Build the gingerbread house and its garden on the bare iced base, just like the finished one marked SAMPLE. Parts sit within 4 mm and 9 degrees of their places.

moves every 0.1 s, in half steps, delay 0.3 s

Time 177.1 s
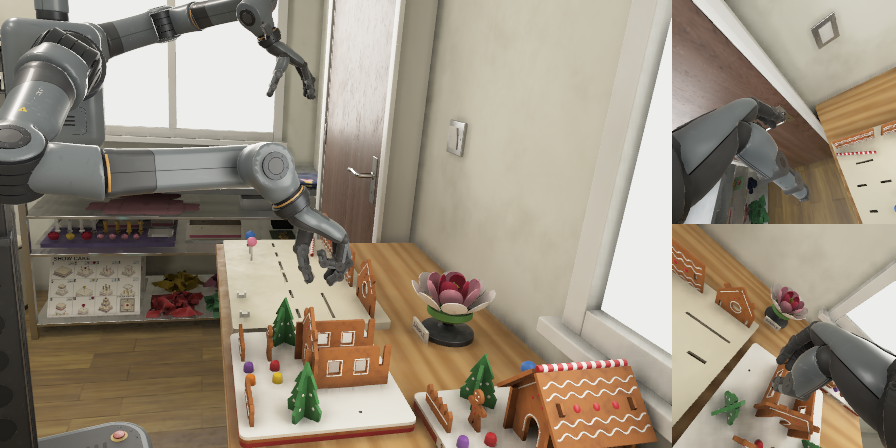C517 R506590466500600499596501527020t517529624i525565624m506565625r487540566e399543429 L476522615500600500412500452096t517513622i529394623m506393625r482393621e378484652

R549498589
R538500594500502498500
R527500598
R521500600
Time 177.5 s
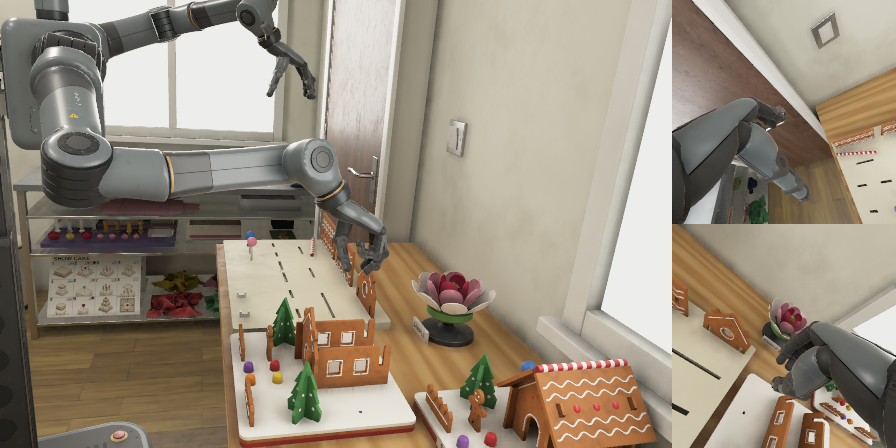C517 R525590482500600499597500526020t517529624i525565624m506565625r487540566e418545437 L476522615500600500412500452096t517513622i529394623m506393625r482393621e378484652

R512506590
R506510575
R501514551
R498514528
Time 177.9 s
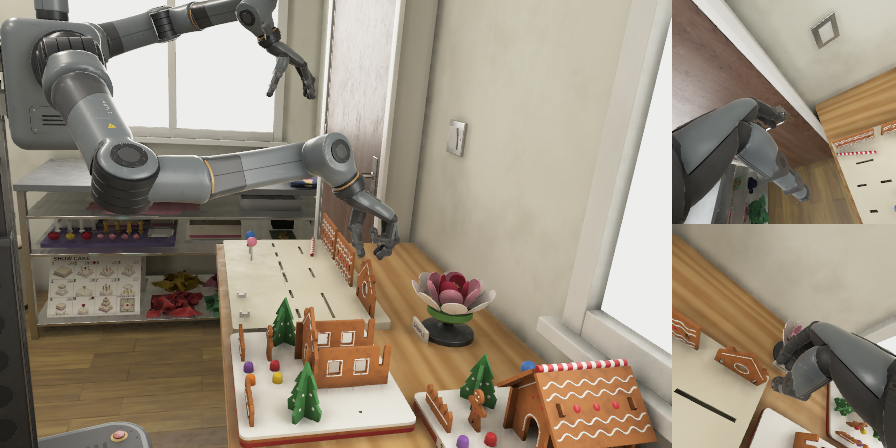C517 R531590504500600499597500525020t517529624i525565624m506565625r487540566e430549448 L476522615500600500412500452096t517513622i529394623m506393625r482393621e378484652

R499510510502502500500
hold
hold
hold
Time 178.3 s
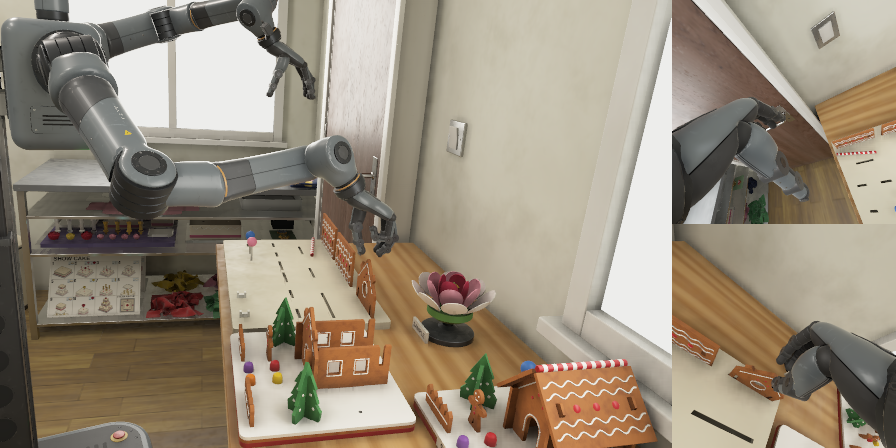C517 R531593513500600499597500525020t517529624i525565624m506565625r487540566e434553455 L476522616500600500412500452096t517513622i529394623m506393625r482393621e378484652

hold
R500506500
R500516500
R500528500
R500536500500498498500t500503500i500498500m500497500
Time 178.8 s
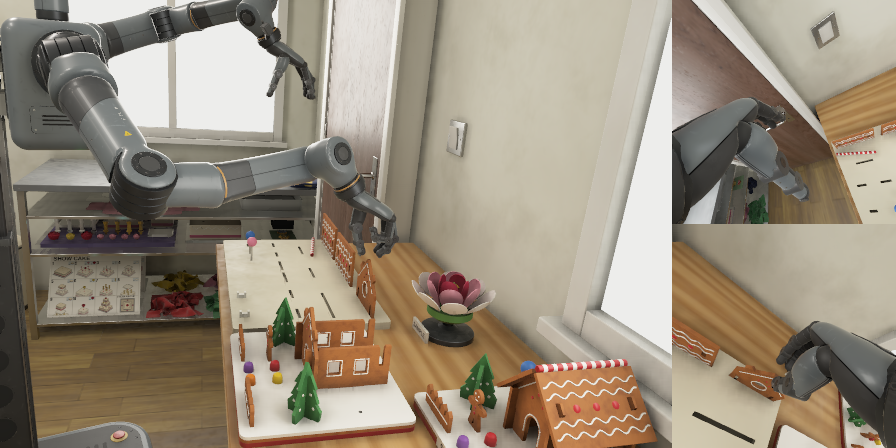C517 R531593513500600500597500524020t517529624i525565624m506565625r487540566e434553455 L476522615500600500412500452096t517513622i529394623m506393625r482393621e378484652

R500536500t500505500i500496500m500495500
R500530500t500505500m500495500
R498522500t500505500i500496500m500495500
R498514500t500504500i500496500m500495500
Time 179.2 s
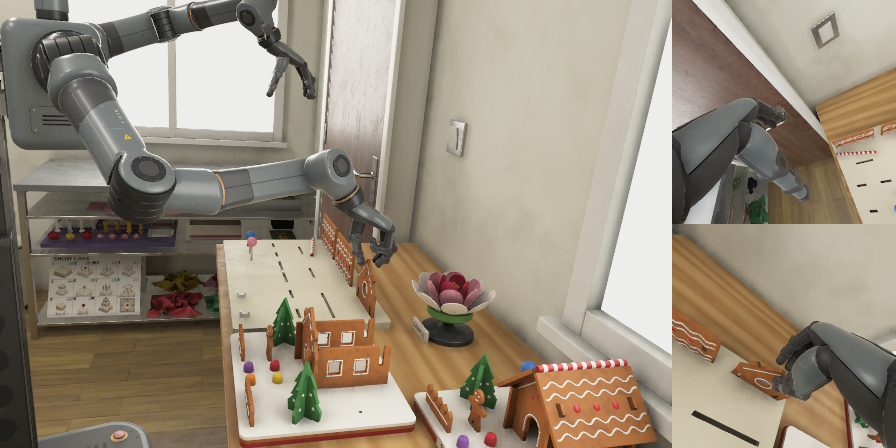C517 R531600513500600500597500525017t517530624i525564624m506564625r487540566e433555456 L476522615500600500412500452096t517513622i529394623m506393625r482393621e378484652

R500508500t500504500i500496500m500495500
Rt500504500i500496500m500495500
Rt500499500i500495500m500499500
Ri500495500
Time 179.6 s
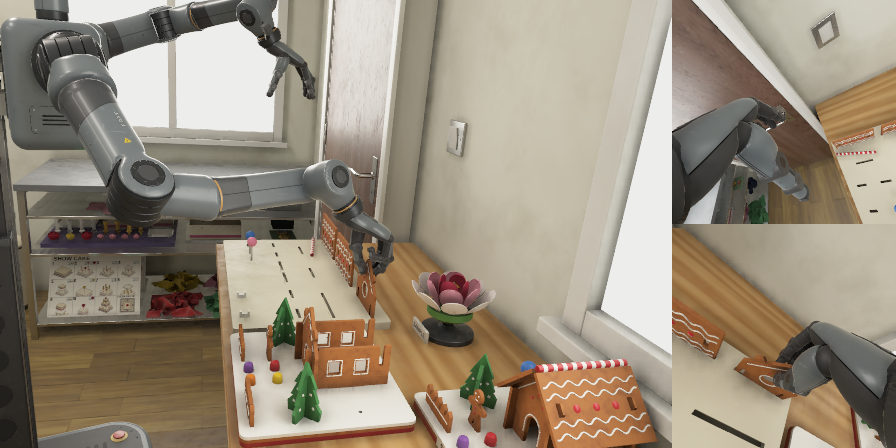C517 R531604513501600500597499525007t517535624i525559624m506558625r487540566e432556457 L476522615500600500412500452096t517513622i529394623m506393625r482393621e378484652

Rt500503499i500499500m500498499
Rt501509498i500499499m500496498r500500499
R500498500t501514496i500498498m500494497r500500497
R500490500t502514496i500495498m500493497
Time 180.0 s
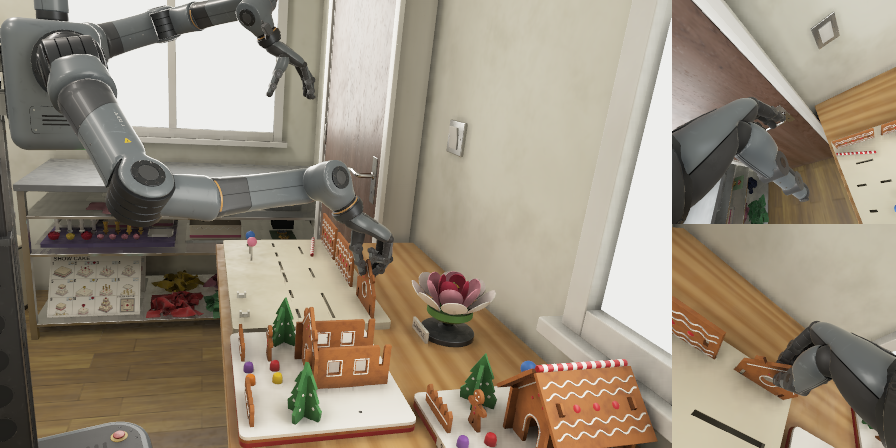C517 R531604513501600500597499525004t517534624i524555625m506556625r487540566e432557457 L475522615500600500412500452096t517513622i529394623m506393625r482393621e378484652

R500480500r500500497
R498470498r500500497
R499462496r500500497
R500444486t501512496r500500497
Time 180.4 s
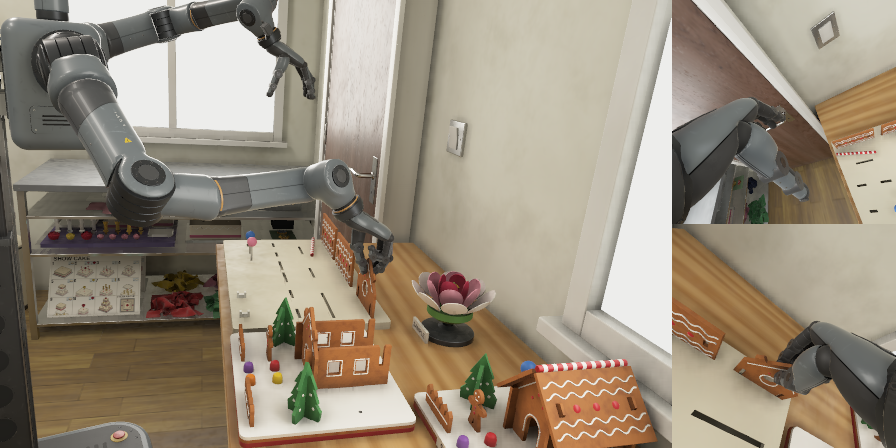C517 R532603513501600500597499525001t517538624i524556624m506555625r487540564e432556457 L476522615500600500412500452096t517513622i529394623m506393625r482393621e378484652

R500430472e504466470
R501430448500498500500i499494497r500501497
R501440430500496500500
R501452415
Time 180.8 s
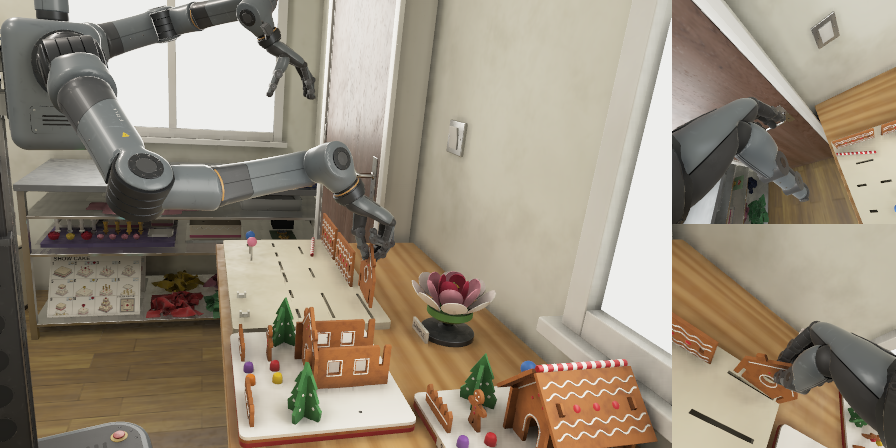C517 R532593511501600500597499525001t517538624i524556625m506555625r487540560e433554455 L476522616500600500412500452096t517513622i529394623m506393625r482393621e378484652

R500462409500498498500r500501499
R501474405500498498500
R501482405500496500500
R501486403r500501499
